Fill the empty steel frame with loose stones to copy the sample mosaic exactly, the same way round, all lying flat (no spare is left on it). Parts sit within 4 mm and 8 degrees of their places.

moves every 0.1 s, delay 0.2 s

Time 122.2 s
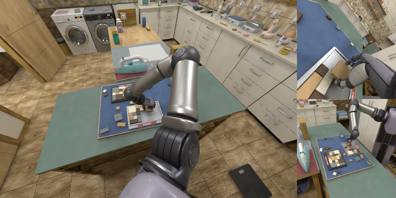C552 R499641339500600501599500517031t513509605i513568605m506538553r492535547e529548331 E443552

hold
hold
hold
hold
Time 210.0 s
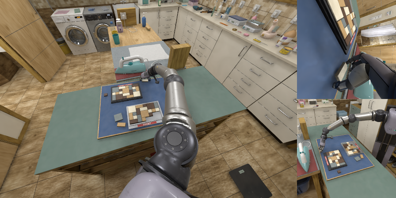C552 R492650417501591541400500502042t513501604i513576605m505537562r492534555e527581334 E443552

Rt500507500i500489500
hold
Rt499505500i500495500
Rt500504500i501496500
Rt500500501i501498500
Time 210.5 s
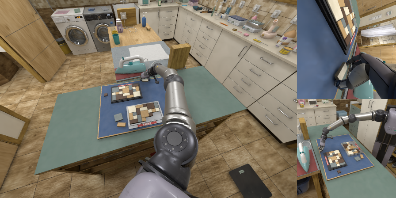C552 R492649417501591541400500502033t513507604i512569605m505537562r492534555e527581334 E443552

Rt501504501i501493500r500500499
Rt501508500i501489499m500500497r500500497
R500499498t501511499i501487499
R500496498
R500490497500499500500t501512499i501487499m500500497r500500498
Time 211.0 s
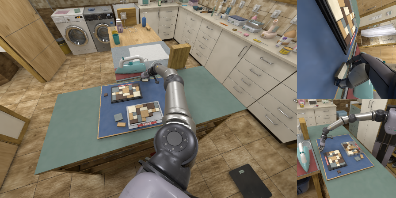C552 R492649418501591541400500502031t512508605i513568605m505537561r492534554e528581334 E443552

R501482493500494500500r500500498
R502476487500487500500m500500497r500500498e518492497
R504476478500477500500
R507480469500468500500i501488498m500500498r500500498
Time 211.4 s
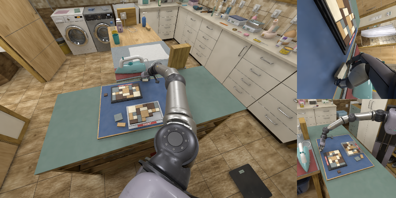C552 R493647416500591541400501500031t513509605i512567606m505537557r492534551e531578333 E443552

R509487461500458500500
R509492454500451500500m500500498r500500498
R509496450499446501500
R510498449499444501500
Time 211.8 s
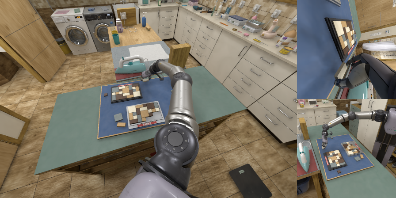C552 R494641408487591539406501466031t513508605i512567605m505537555r492534549e536577332 E443552

R510499449499443501500m500501499r500501499
R509499449499443500500
R508499449499443500500
R508499449499443500500
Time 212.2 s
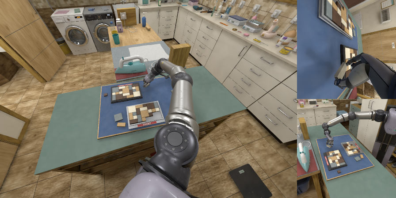C552 R497641390466591522447501416031t513508605i512567605m505537553r492534548e535577333 E443552

R508499449499443500500r499501499
R508499449499443500500
R508499449499443500500
R507499449499443500500
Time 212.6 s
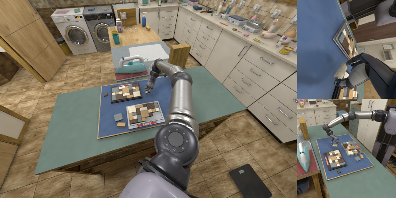C552 R499641376459591502496501400031t513508605i512567605m505538553r492535547e536576332 E443552

R507499449499443500500
R506499449500443499500
R505498449500443500500
R505498450500444500500
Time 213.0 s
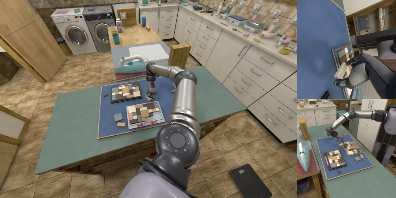C552 R501641360466591478554500416031t513508605i512567605m505538553r491536547e540574331 E443552

R505499449499444500500
R505499449499445499500
R504499452500448500500
R504499457500453500500
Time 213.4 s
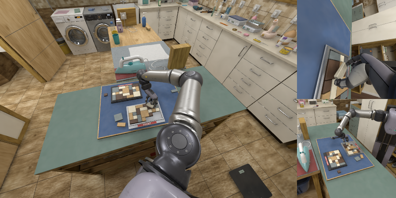C552 R503641344484591463592500461031t513508605i512567605m505538553r491536547e545573329 E443552

R503501465500462500500
R502503473499471500500
R501503483
R500501490499491500500
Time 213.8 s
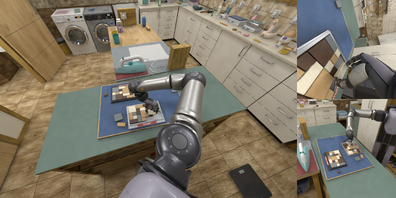C552 R505641331504592460600500510031t513508605i512567605m505538553r491536547e546573329 E443552

hold
hold
hold
hold
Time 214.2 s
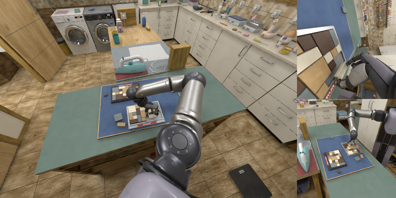C552 R505642328508591460598500521031t513508605i512567605m505538553r491536547e546573329 E443552

hold
hold
R499500500
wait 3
R501505500501500500500
R502509500
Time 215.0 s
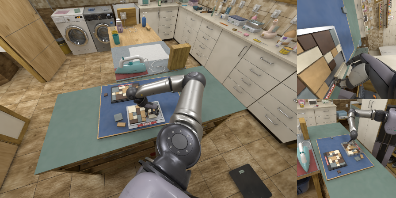C552 R505642328508591460598500521031t513508605i512567605m505538553r491536547e546573329 E443552

R502511500
R500509500
R499505501
R498503503
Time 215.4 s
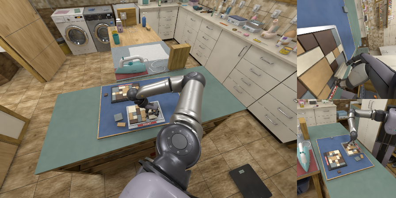C552 R506645329508591460598500521031t513508605i512567605m505538553r491536547e546574329 E443552

R499503503
R499504502
R499505500
R499505500
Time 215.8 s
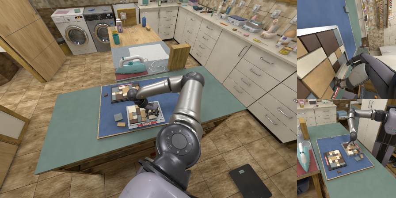C552 R506646330508591460598500521031t511509605i512567605m505538553r491536547e545574330 E443552

R499504500
hold
Rt504512499r500501500
hold
hold
